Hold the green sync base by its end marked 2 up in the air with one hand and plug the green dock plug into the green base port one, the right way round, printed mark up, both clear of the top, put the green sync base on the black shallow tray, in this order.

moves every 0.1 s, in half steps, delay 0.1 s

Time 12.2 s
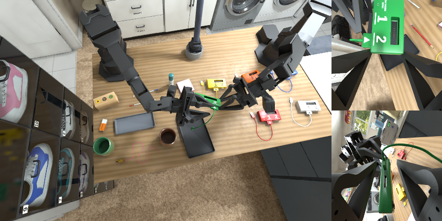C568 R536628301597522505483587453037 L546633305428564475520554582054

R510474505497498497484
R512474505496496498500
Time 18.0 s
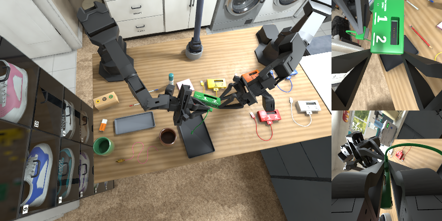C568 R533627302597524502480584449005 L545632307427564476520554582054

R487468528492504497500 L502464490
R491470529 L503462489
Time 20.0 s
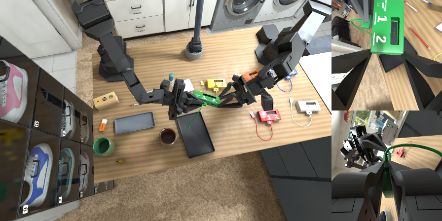C568 R529627307597524503481584449005 L544632308427564477521554582054

R511496522499480508500 L532450455492486509500
R517502522501480510500 L537448451491484511500
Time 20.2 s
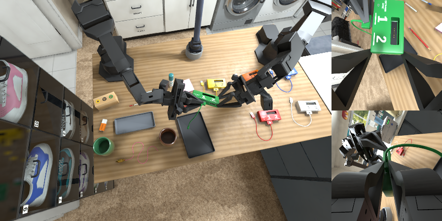C568 R528627307596526506481584449005 L544632308427564477521554582054

R517502522501482507500 L538446450
R517502522500484506500
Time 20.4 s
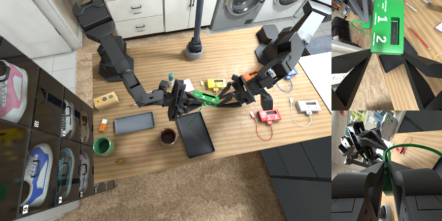C568 R529627307596528509480584449005 L544632308427564477521554582054

R517502525
hold
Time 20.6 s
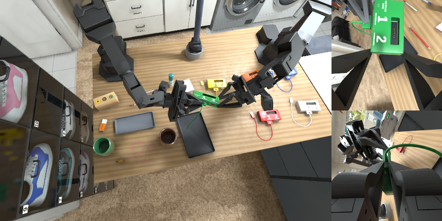C568 R529627307595529511481584449005 L544632307427564476521554582054

hold
hold
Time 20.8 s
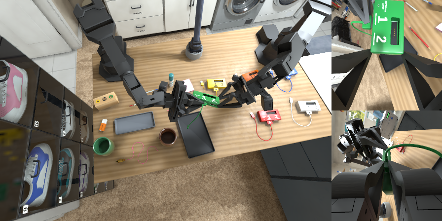C568 R529627307595529511481584449005 L544632307427564476521554582054

hold
R522498540499490501500 L526442460492486512500
R529494554499488499500 L516438467491488514500
R540492572497486497500 L509434474492490515500
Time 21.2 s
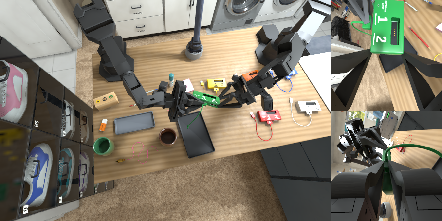C568 R529628307595528511481584449005 L544632307427564476521554582054

R551492591496482498500 L501426477491490516500
R559496606497476500500 L502420475490488519500
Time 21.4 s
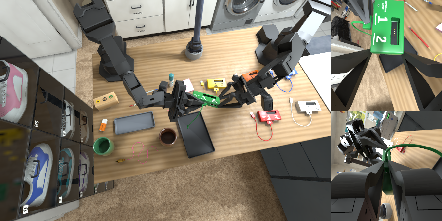C568 R529628307596528510481584449005 L544632308427564477521554582054

R565500616499472501500 L505414469
R569500620500468503500 L506412468490486522500
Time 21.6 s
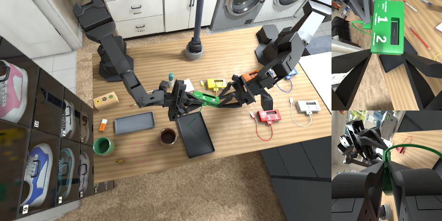C568 R529628307596528509480584449005 L544632308427564477521553582054

R569500620
R567498617 L506414468
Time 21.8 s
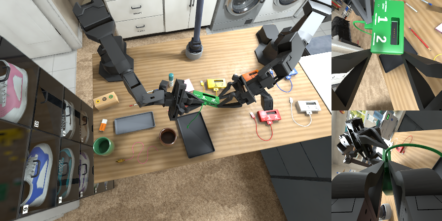C568 R529628308595528509480584449005 L544632308427564477520553582054

R563496610499472501500 L506416468490486519500
R553492592499476499500 L509426468491488516500
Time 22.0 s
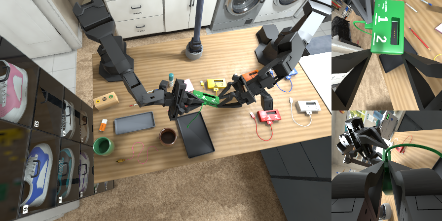C568 R529628308595528509480583449005 L544632308426564477520553582054

R540488572499482499500 L513438470491488514500
R528480550497488497500 L511450474490492509500
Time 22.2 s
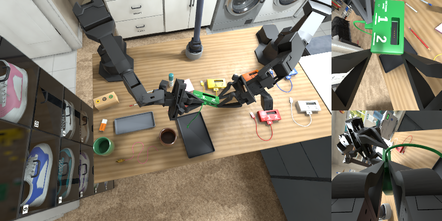C568 R529628308596528509480584449005 L544632308426564477520553582054

R514472528496494496500 L510460481491494508500
R504464510496498493500 L505470488491498505500
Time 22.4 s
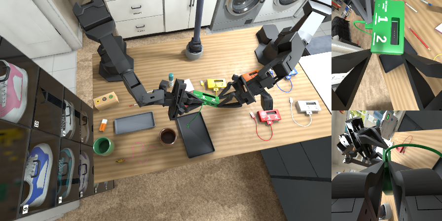C568 R529628308596528509480584449005 L544632308427564477520554582054

R495460497495502491500 L502476496494500502500
L502478496494500502500
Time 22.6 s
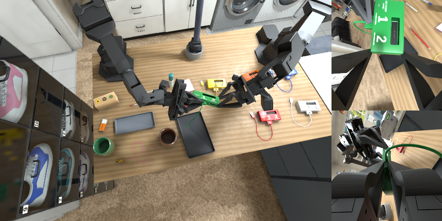C568 R529628308596528509481583448005 L544632307427564476521554581054

R497462500 L505476493494498502500
R500464506496500493500 L506472489496496504500
R504466510498498494500 L509468486494496505500
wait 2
R502466511498498494528
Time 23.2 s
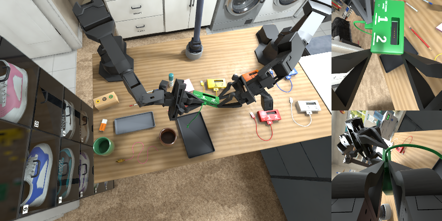C568 R529628308596528509481583448005 L544632307427564476521554581054

hold
R504466510
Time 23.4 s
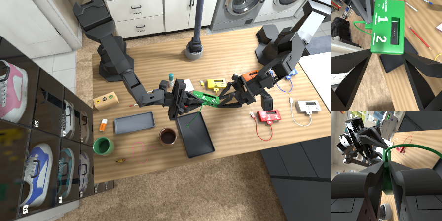C568 R529628308596527509481584449014 L544632307427564476521554581054

hold
hold
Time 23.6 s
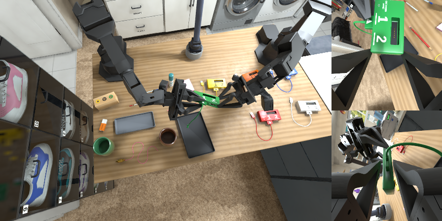C568 R529627308596527509481584449032 L545632307427564476520554581054

hold
hold
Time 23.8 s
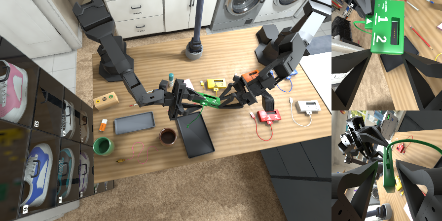C568 R529627308596527509481584449033 L545632306427564475520554582054

R501468510
R497466508
R481462506
R463456503
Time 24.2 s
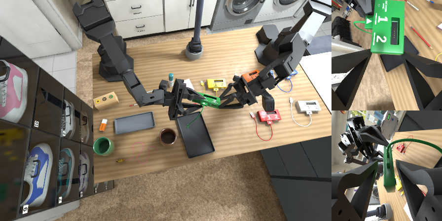C568 R529627309596527510482584449033 L545632306427564475520554582054

R435448496
R410442489493502495533
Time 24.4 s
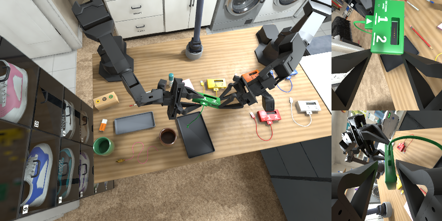C568 R526626309596527511482584449033 L545632306427564475520554582054

R391440495
R383440507
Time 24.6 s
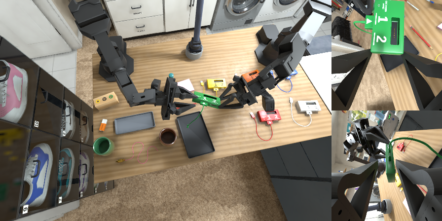C568 R518624308596527511482584449033 L545632306427564475520554582054

R377436521
R375432528495500497500
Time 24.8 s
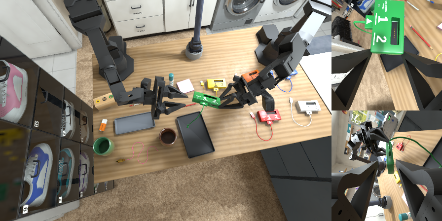C568 R509621308596527510482584449040 L545632306427564475520554582054

R374432529
R378434528
